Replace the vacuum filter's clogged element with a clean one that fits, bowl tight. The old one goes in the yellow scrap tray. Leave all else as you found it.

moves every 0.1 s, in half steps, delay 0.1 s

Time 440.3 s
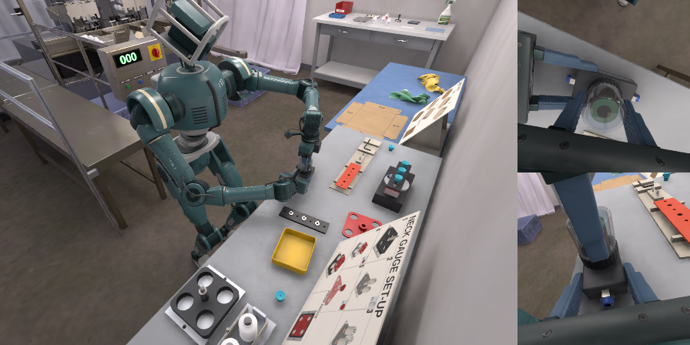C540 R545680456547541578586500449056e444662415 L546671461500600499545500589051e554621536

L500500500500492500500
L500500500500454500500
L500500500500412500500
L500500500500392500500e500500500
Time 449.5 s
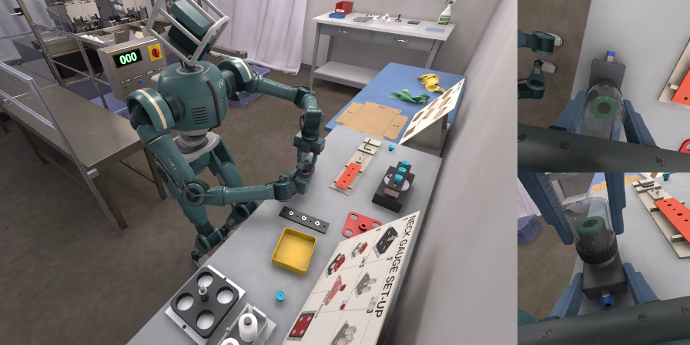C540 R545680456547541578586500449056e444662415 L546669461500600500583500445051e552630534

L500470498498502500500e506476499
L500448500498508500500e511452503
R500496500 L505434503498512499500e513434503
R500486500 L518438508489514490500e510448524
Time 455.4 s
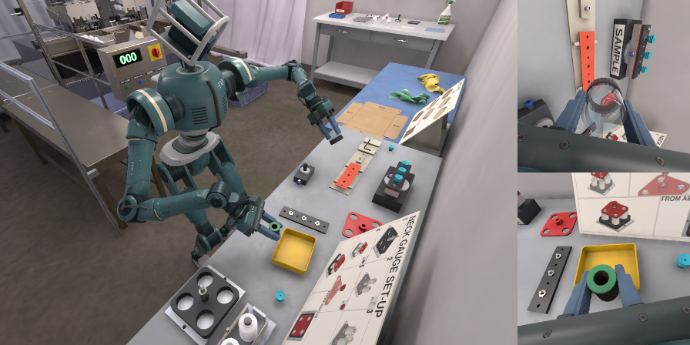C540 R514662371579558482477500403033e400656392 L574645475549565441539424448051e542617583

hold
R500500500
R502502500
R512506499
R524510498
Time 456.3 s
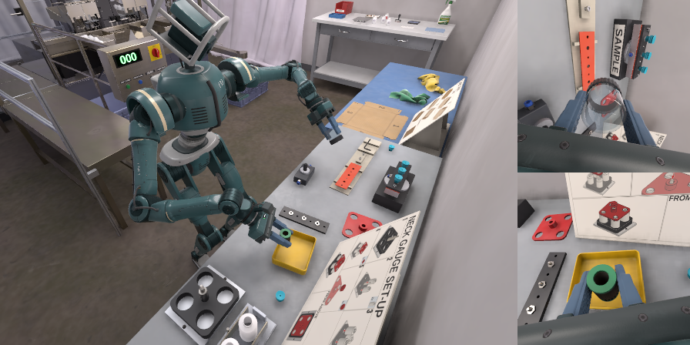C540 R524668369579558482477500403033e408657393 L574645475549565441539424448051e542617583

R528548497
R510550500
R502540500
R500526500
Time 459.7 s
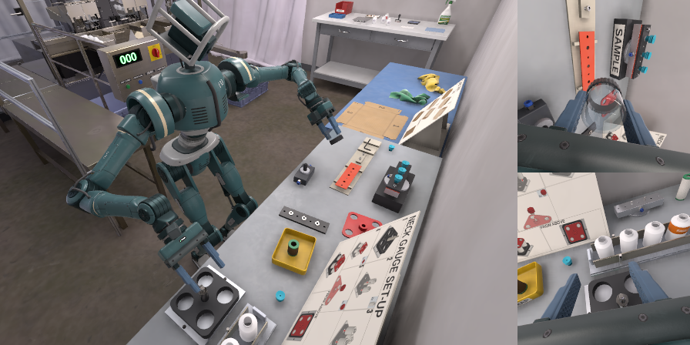C540 R466651328562557445434500425070e367640392 L574645475549565441539424448051e542617583

R408502439500520500500
R411508440500522500500
R414516443498522500500
R418530446498520500500
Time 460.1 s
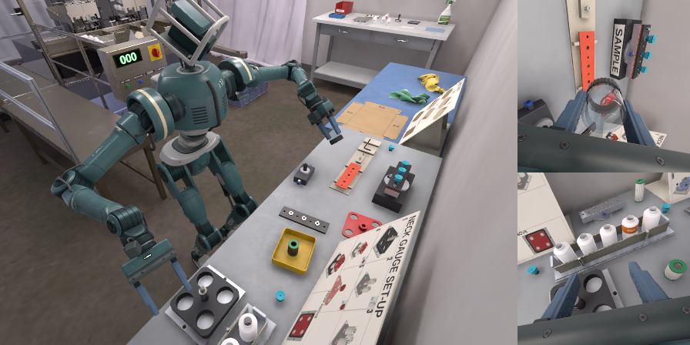C540 R446651315553556437423500436070e358635395 L574645475549565441539424448051e542617583

R423546449500520500500
R428558452500522500500
R433568457500522500500
R444562465498518500500
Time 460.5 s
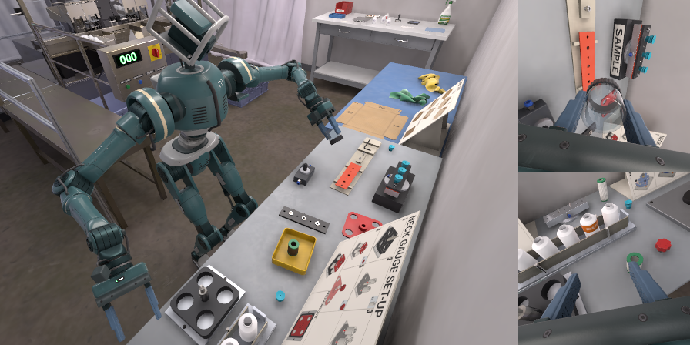C540 R430660304543556429415500448070e356639399 L574645475549565441539424448051e542617583

R461546475498512500500
R478526485500508500500
R490510492
hold
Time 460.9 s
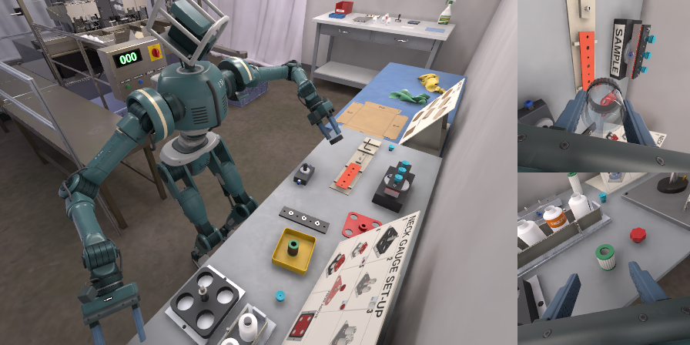C540 R421670298536556425410500457070e357643401 L574645475549565441539424448051e542617583

hold
hold
R504506493
R510512481
R515522463
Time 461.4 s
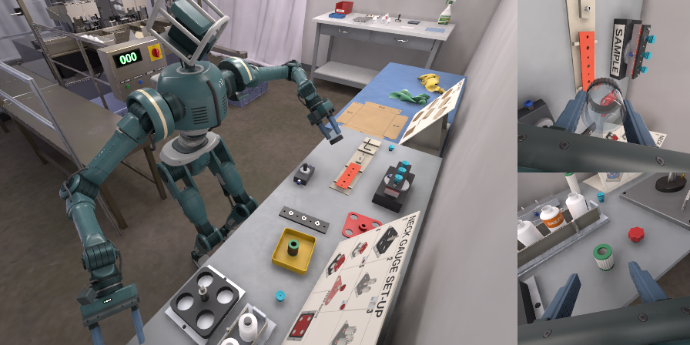C540 R421671298535556425410500457070e358644400 L574645475549565441539424448051e542617583

R521532451500500500480
R524534447
R523532451
R517522463
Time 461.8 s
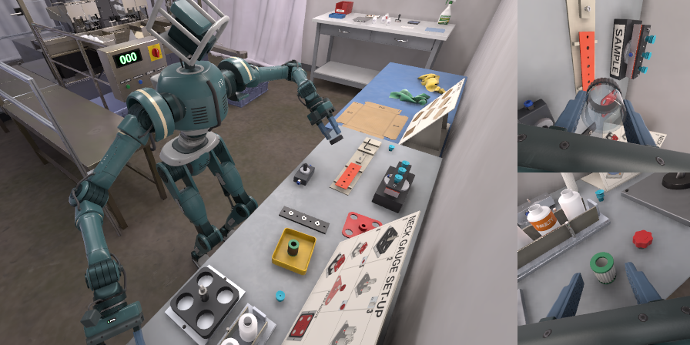C540 R425677288536556425410500457056e368646395 L574645475549565441539424448051e542617583

R513516476
hold
R501502498
L500500500
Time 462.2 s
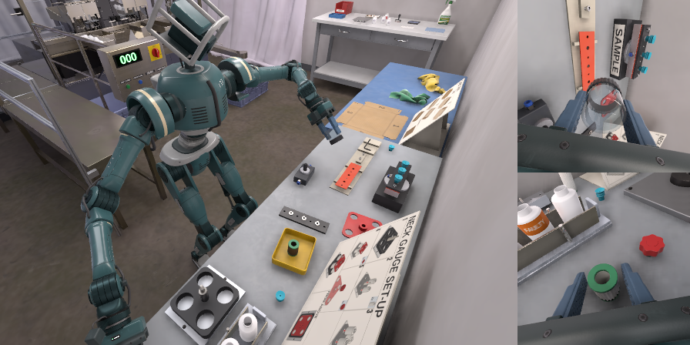C540 R428681283536556425410500457050e376648392 L574645475549565441539424448051e542617583

R500500498500500500472
hold
R500500500
hold
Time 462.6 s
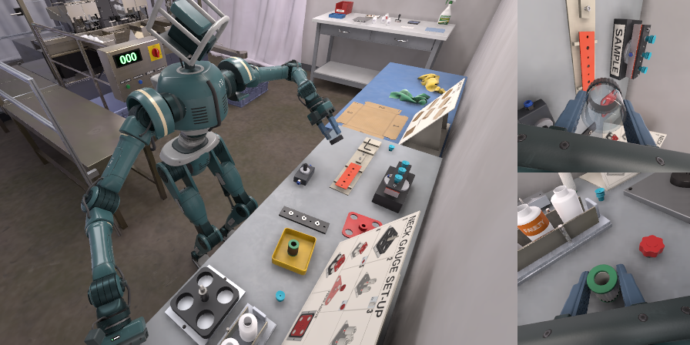C540 R428681282536556425410500457033e376648392 L574645475549565441539424448051e542617583

hold
hold
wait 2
R500488500
R500470500
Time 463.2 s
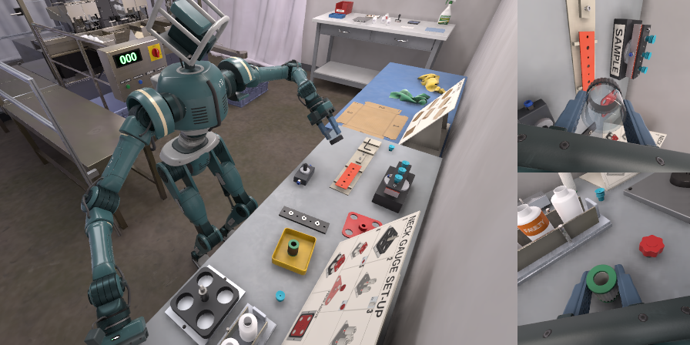C540 R427681282536556425410500457033e376648392 L574645475549565441539424448051e542617582

R501448504
R504430509500496500500
R517422525500490500500
R530420544500482500500
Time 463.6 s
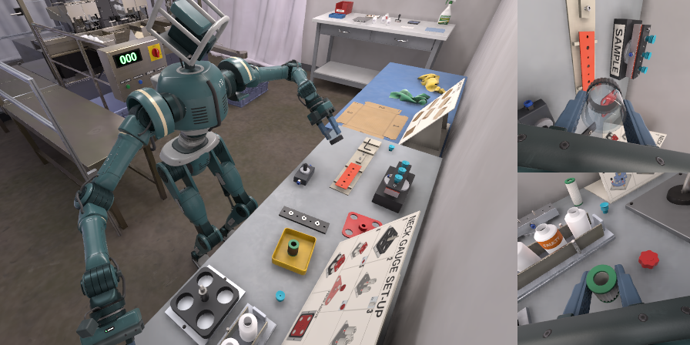C540 R428668284537556425410500456033e373644391 L574645475549565441539424448051e542617582

R539422558500478500500
R543426565500476500500
R547438571502474500500
R551450578502474500500
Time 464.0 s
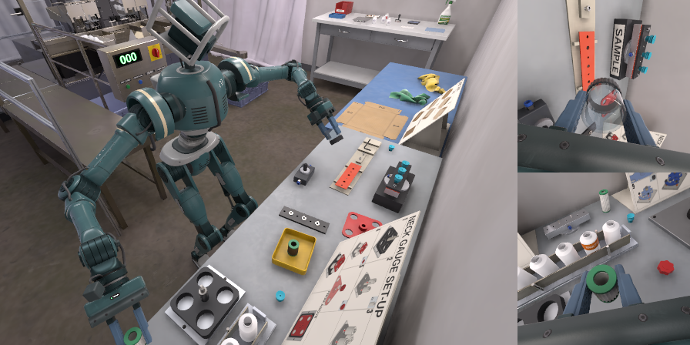C540 R438651298550555433420500440033e363635392 L574645475549565441539424448051e542617582

R554466585500474500500
R558480591500476498500
R558492593501476498500e488508511
R559500596502474500500
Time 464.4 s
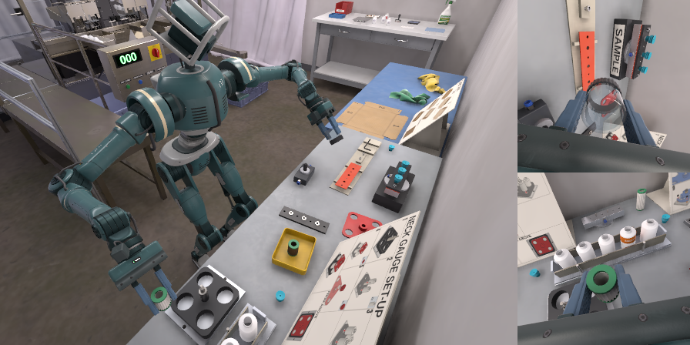C540 R448645315560555441430500429033e359632393 L574645475549565441539424448051e542617582

R560502598500474500500
R559500596500474500500
R559500596502474500500
R560500598502476500500
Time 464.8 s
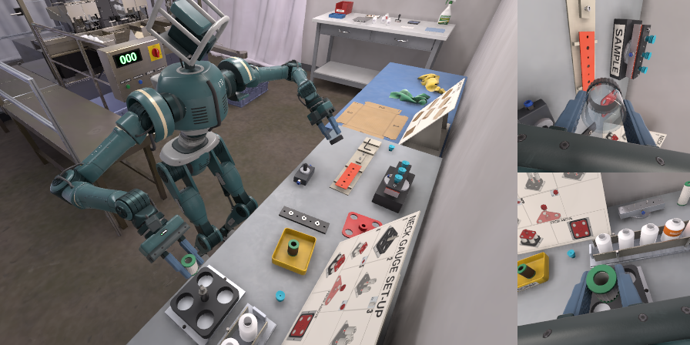C540 R461645336569555454445500417033e358634395 L574645475549565441539424448051e542617582

R560500598500476500500
R560500598500474500500
R559500596502474500500
R557500597501476498500
